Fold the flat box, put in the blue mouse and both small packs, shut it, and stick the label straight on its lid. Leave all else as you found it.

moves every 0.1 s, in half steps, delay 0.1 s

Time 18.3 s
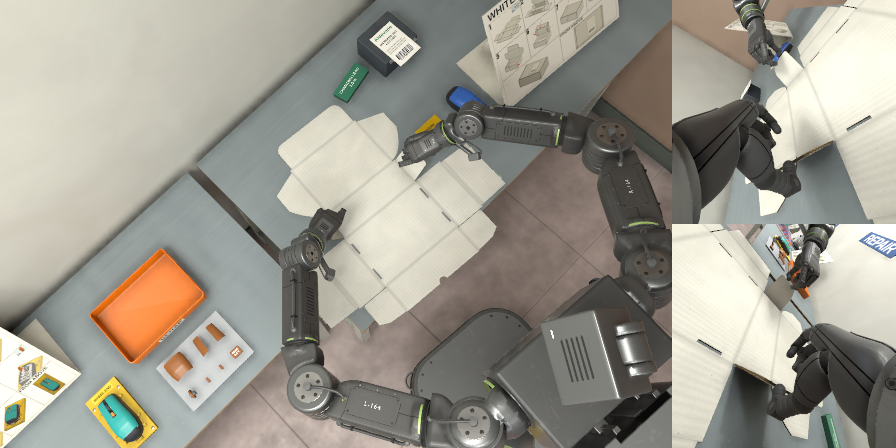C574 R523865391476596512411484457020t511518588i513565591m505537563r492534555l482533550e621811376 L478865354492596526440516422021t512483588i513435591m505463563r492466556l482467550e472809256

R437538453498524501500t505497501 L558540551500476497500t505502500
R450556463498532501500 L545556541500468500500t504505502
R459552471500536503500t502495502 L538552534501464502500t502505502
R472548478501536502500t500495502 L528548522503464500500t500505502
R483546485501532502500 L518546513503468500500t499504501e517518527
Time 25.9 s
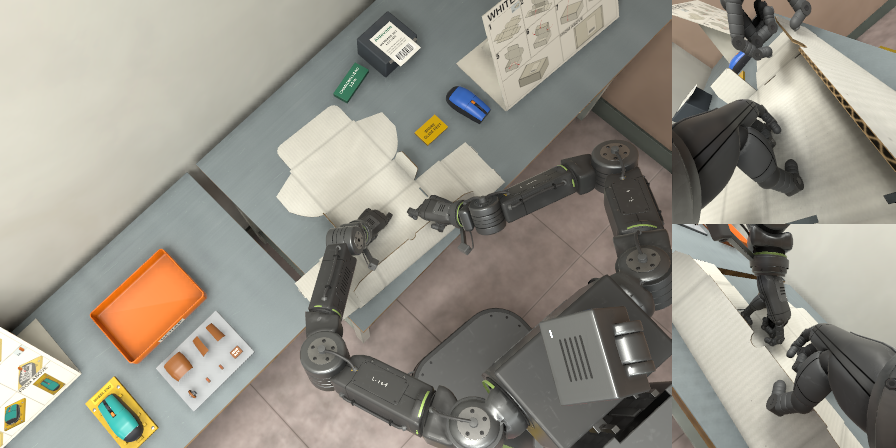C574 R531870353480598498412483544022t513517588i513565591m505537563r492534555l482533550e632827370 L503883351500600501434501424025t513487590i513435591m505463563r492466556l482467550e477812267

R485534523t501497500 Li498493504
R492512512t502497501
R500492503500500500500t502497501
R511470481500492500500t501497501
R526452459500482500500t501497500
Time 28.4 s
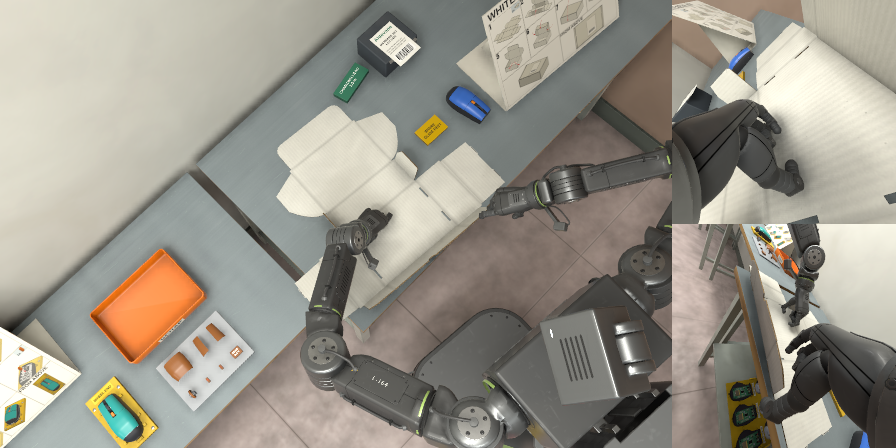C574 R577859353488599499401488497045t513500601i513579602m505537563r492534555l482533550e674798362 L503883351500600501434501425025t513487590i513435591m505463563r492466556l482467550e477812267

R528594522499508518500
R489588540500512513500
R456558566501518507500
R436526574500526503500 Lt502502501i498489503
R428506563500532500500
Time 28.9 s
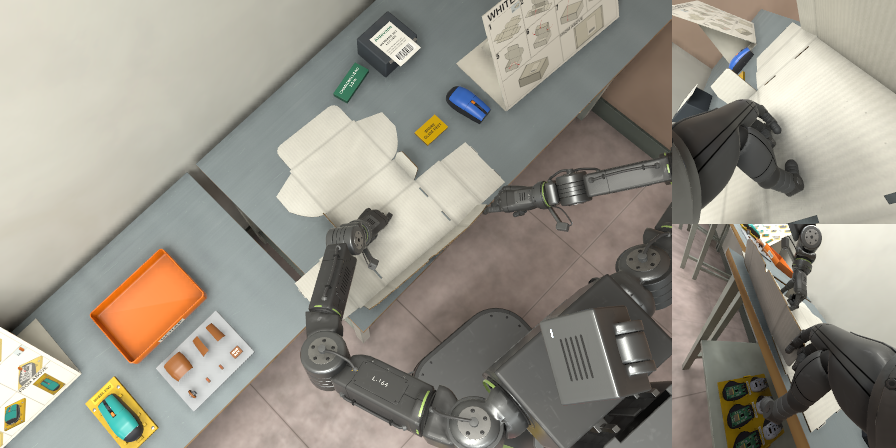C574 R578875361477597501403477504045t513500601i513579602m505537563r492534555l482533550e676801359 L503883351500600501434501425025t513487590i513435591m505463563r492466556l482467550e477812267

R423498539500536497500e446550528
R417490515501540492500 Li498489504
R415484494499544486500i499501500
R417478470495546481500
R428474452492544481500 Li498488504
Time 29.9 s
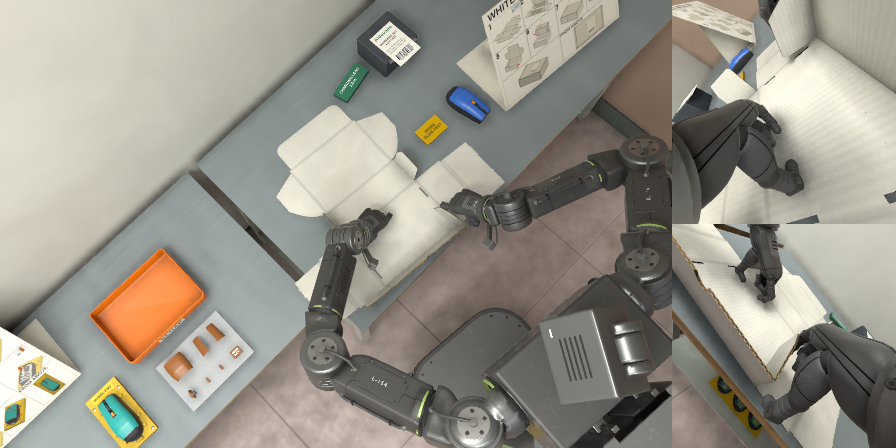C574 R552869355498600501415498552040t513504600i512575601m505537562r492534555l482533550e645822370 L503883351500600501434501425025t514487591i513435591m505463563r492466556l482467550e477812267

R475506472494458489500t501506499i501494499m500500497r500500497l501500498
R482508481498454494500t501506499i501495499m500500497l501501498e486482511 Li498487503
R487508487499456498500r500500498
R492506491500458500500m500500497r500500498l500500498
R492506491500460500500r500500498l500500498
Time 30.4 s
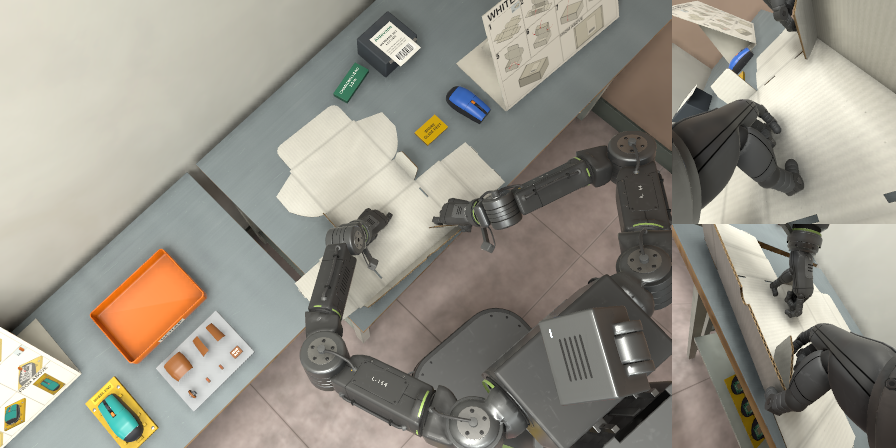C574 R548870350505600499403505524026t513512600i513566600m505537557r492534551l483534546e639820372 L503883351500600501434501425025t514487590i513434591m505463563r492466556l482467550e477812267

R494504492500464500500m500500497r500500498 Lt503503501
R495502494498468501500r500500498l500500498
R496500495498470501500m500500498r500501498l500501498
R496498501500476500500t501499500i500502501r500501499l500500499
R493494511500484500500t497494504i499507504m500500503r500500502l500500501
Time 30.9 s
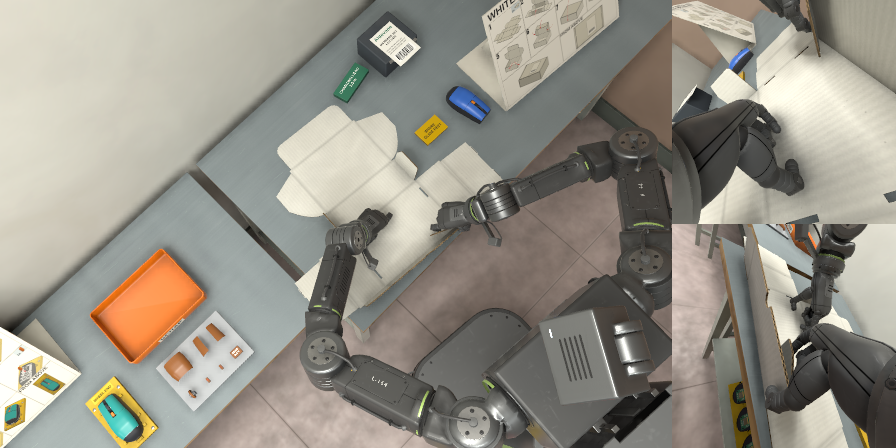C574 R547870349505600500400505500026t514513600i513566600m505537554r492534548l482534543e638817373 L503883351500600501434501425026t514487591i513434591m505463563r492466556l482467550e477812267

R497472525500486503500t499487505i500511505m500501506r500499505l500499505
R505436542499480508500t499487504i500510504m500501507l500499504
R517422566500468516500t500492500i500501494m500500506r500500505l500499505 Li498489504
R527438594499456521500i500492486 Li497489504
R535470618502450524500t499499500i500492487
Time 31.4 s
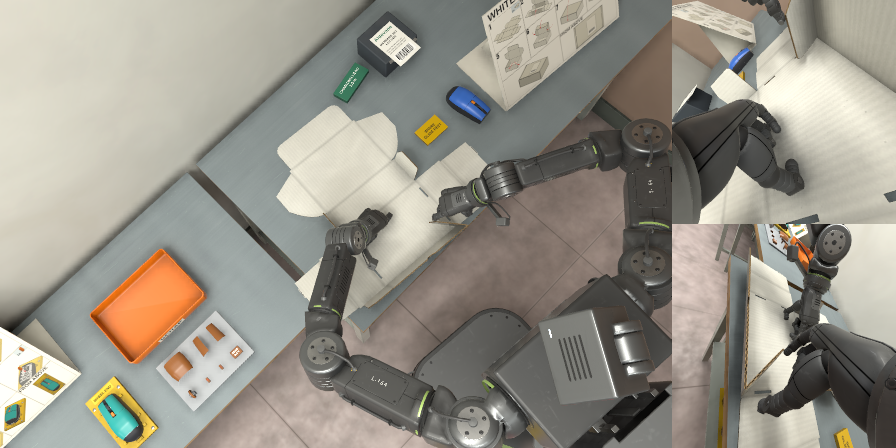C574 R548860359498600501402498481043t513499604i513571599m505537562r492533555l482532550e645809374 L503883351500600501434501425026t514487591i513433591m505463563r492466556l482467550e477812267

R538494631504448527500t499500500i501496495 Lt503504501
R547514629506456526500t500508497i500501503m500500499r500500499 Li498490504
R557532619508466522500t500502497i500500499m500500499r499500500
R569552601508480517500t500504493i500498497
R577568587510492512500t500508489i500498497
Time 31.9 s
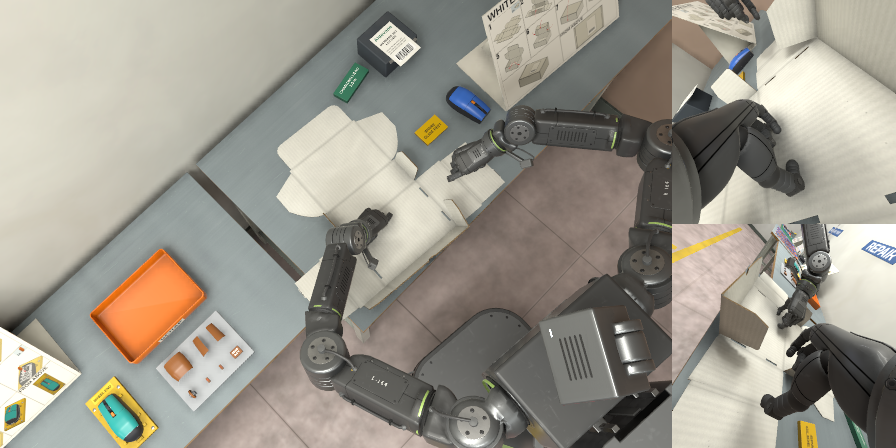C574 R558863385481598501413483453037t513503600i513568592m505537562r491533555l482532550e653809372 L503883351500600501434501425026t514488591i513434592m505463563r492466556l482467550e477812267

R574584569512502508500t500510490i500498499m500500501 Lt503503500
R560600552513506507500t500502501i500496499m500500501e517526483
R540592534512508503500t500496502i500499500
R522560518t500502498 Lt503502500
Rt500500499i500499500m500500499
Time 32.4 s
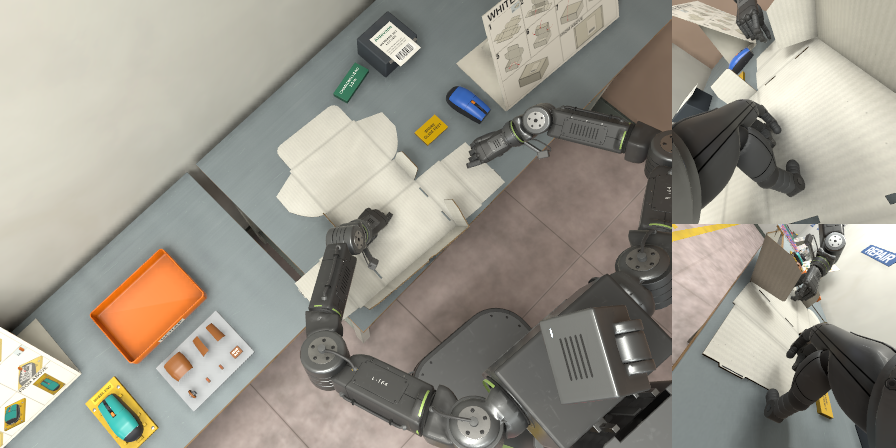C574 R569880396476597508413482454030t513508596i513565591m505537563r491533555l482533550e656814369 L503883351500600501434501425026t514488591i513434592m505463563r492466556l482467550e477812267

Rt500503499i501496499m500500498r501501498l501501498
R499502498t500499498i500501500m500500499r501500500l501500500 Lt503502500i497489503
Rt500501497m500500501
Rt500502497m500500501r500500501l500500501
Rt499500500i500499500 Lt503501500
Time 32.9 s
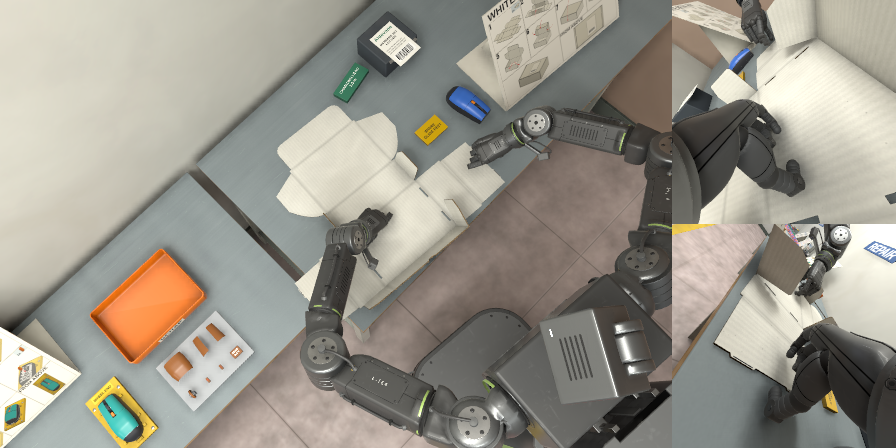C574 R570882396476597509413483454027t513512591i513566591m505537562r492534555l482533550e656815368 L503883351500600501434501425027t515488590i513434591m505463563r492466556l482467550e477812267

Rt500502499i499500500
R497500500t500501500i500501500
Ri500501500 Li498489503
hold
Lt503501500
Li498490503
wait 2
R500504500
R502506499 Lt503500499
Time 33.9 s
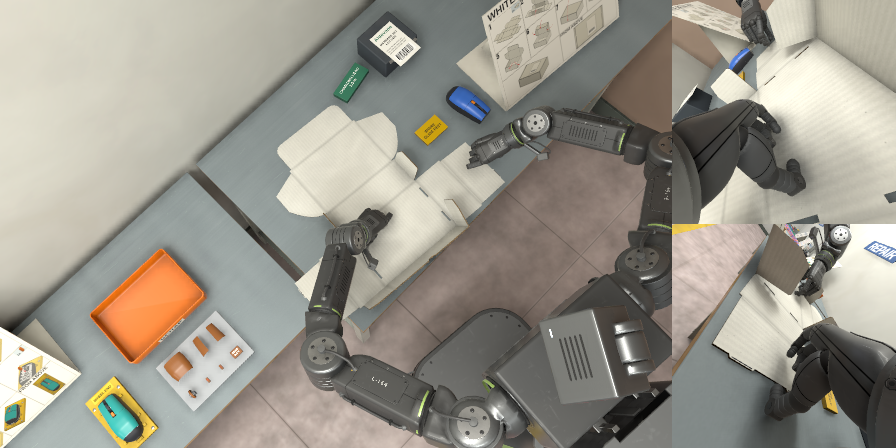C574 R570882396476597509413483454026t513513591i513566591m505537562r492534555l482533550e656815368 L503883351500600501434501425026t515488590i513434591m505463563r492466556l482467550e477812267

R502510499 Lt503500500
R499510498 Lt500500501i499495502
R493508495 Lt497499501i500502501m500500499r500500499
R488506492 Lt497496500i501505499m500500497r500500497l500500498
R484504487t501500500
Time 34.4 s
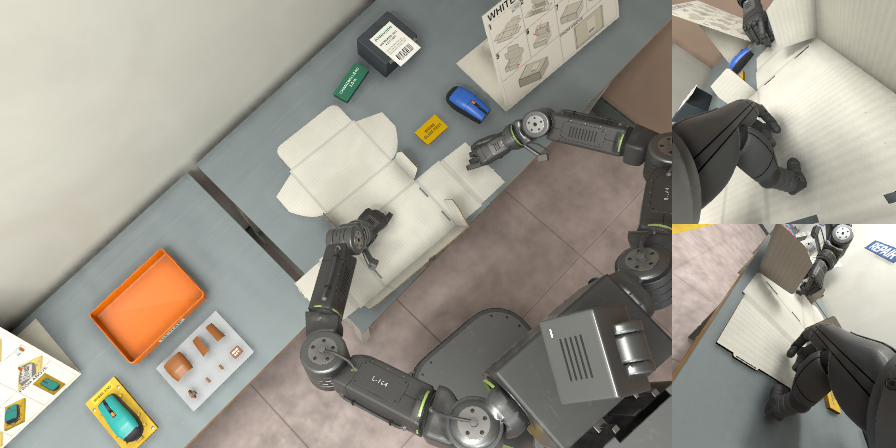C574 R569883395476597510413483455026t512513590i513566591m505537562r492534555l482533550e656816368 L503883351500600500434500424026t516487590i513434591m505463562r492466555l482467549e477812267

R483502485 Lm500500497l501500498
R486494488 Lm500500497r500500498l501500498
R491486492500500503500 Lt498498500i499499501r500500498
R492476493495498507500t502502500 Lt498499500m500500498
R492468493493498511500t502503499 Li499497502r500499499
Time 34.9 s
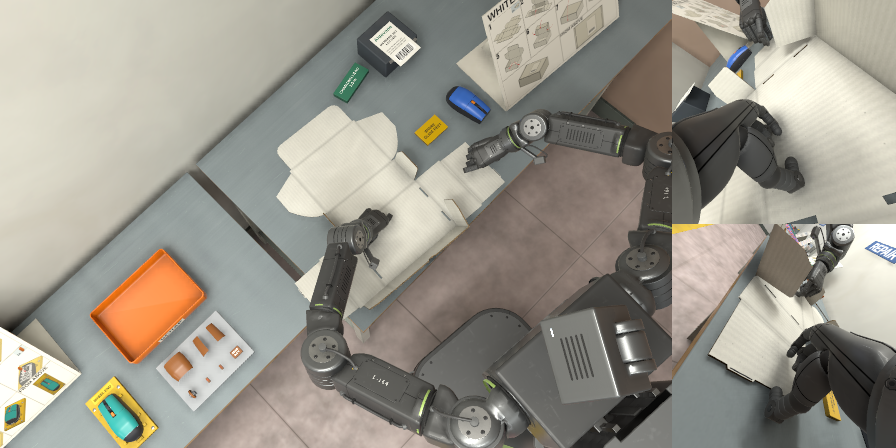C574 R568882394476597510413483454028t512511591i513566591m505537562r492534555l482533550e656815368 L503884351499600499434499425021t515484589i514439589m505463558r492466552l483467547e477812268

R490458490488494514500t502504498 Lm500500501r500499500
R487452487485492517500 Lt499501501m500500502r500500501l500500501
R479446481483490517500t503506498 Lt499502501i499496502m500500503r500500502
R473444476483492514500t503506497 Ll500500502
R466450471483492511500
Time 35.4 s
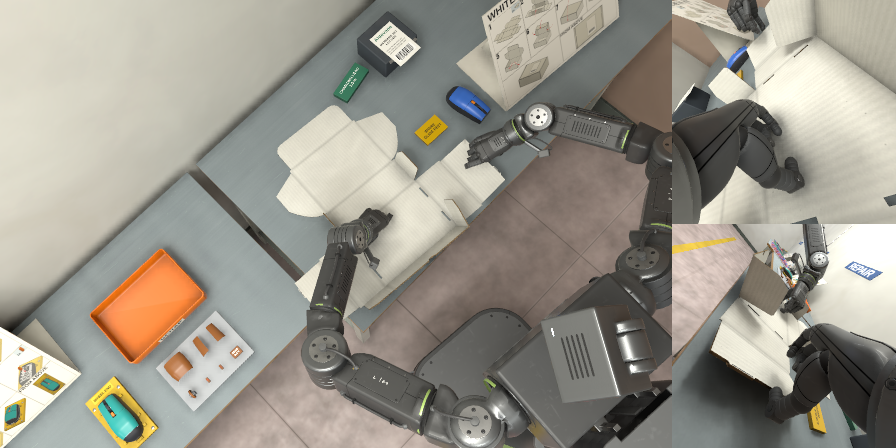C574 R566872392466594500417470453028t512510591i513566591m505537562r492534555l482533550e657815368 L503884351499600500434499425021t514485590i514439590m505463559r492466553l482467547e477812268

R466460471486494508500t503506498 Lm500500501r500500501
R488480489494496502500
R516504513501500494500e504488502 Lm500500501
R538540531511506488500t503500500 Lr500500501l500500501
R544568539519512485500t499497501
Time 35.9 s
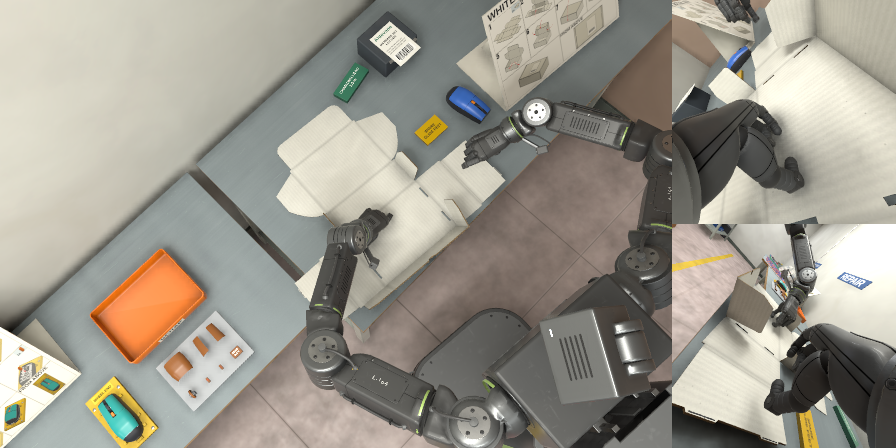C574 R564866390465593494419467452022t515517589i513566591m505537562r492534555l482533550e656814369 L503884351499600500434499425021t514485590i514438590m505463561r492466554l482467549e477812268

R531584526522512485500t498496502
R512578511517510489500
R489554493
R478524482503502500500
R478490482498498510500
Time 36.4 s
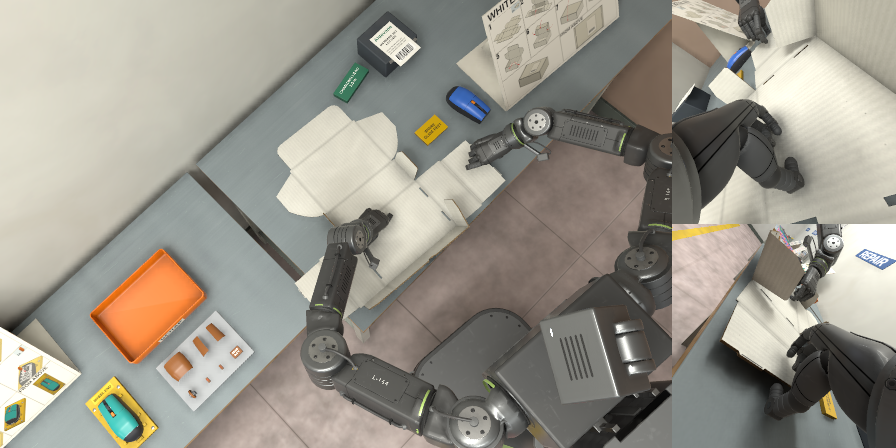C574 R568881394472596507414478454026t513513591i513566591m505537562r492534555l482533550e657816368 L503884351499600500434499425021t514485590i514438590m505463561r492466554l482467549e477812268

R483464485491494518500
R487442487483490527500
R485430484474488531500
R478424479472486533500e496504501
R470424473471486528500
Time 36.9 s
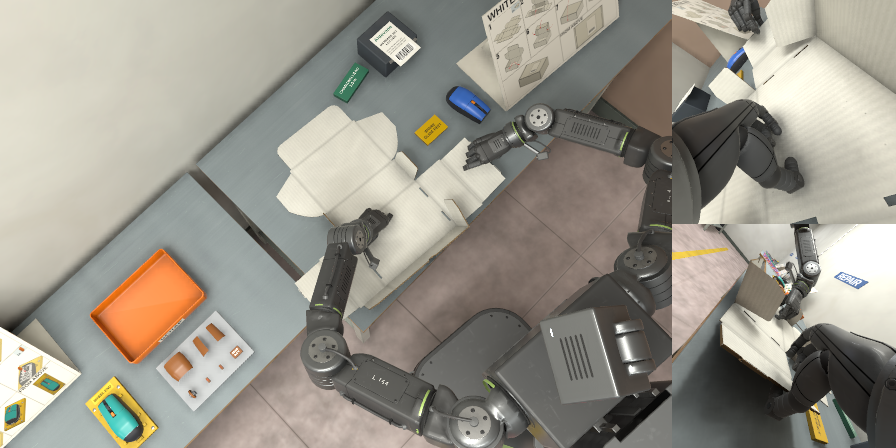C574 R564872391458590495421460453026t513513591i513566591m505537562r492534555l482533550e657817367 L503884351499600500434499425022t514485590i514438590m505463561r492466554l482467549e477812268

R462424469476488522500
R454424462482492512500
R445424457
R437424450499498496500
R429434444507500487500
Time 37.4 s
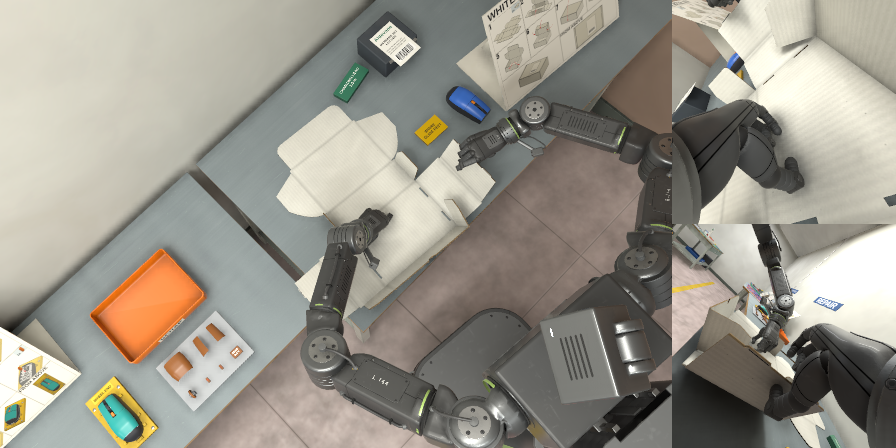C574 R555855383448583480429445455026t513513591i513566591m505537562r492534555l482533550e655817368 L503884351499600500434499425022t514485590i514438590m505463561r492466554l482467549e477812268

R427448441512502477500t500501499e461460528
R428468442515502470500e451456532
R432486447518504468500
R429500444519504467500
R424506440519504469500
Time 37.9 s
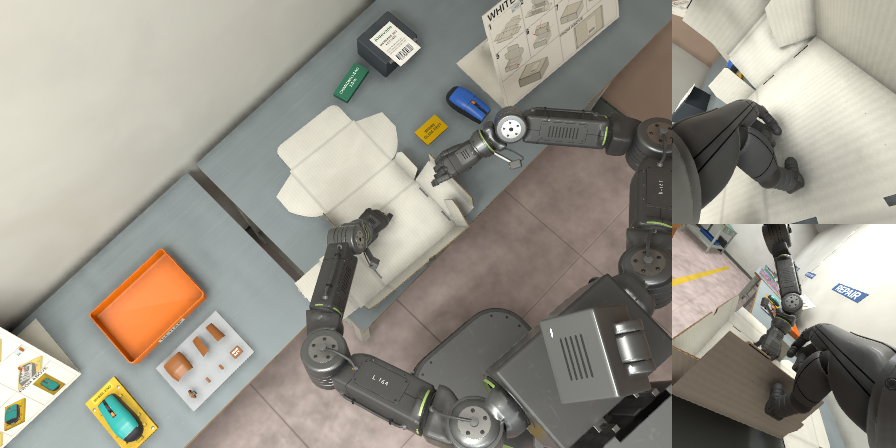C574 R541847371465593489420464451025t513513590i513566591m505537562r492534555l482533550e647809374 L503884351499600500434499425022t514485590i514438590m505463561r492466554l482467549e477812268

R424514440516504475500
R433510449512502480500
R463470470
R492428493e486456508
R507428505e505460506
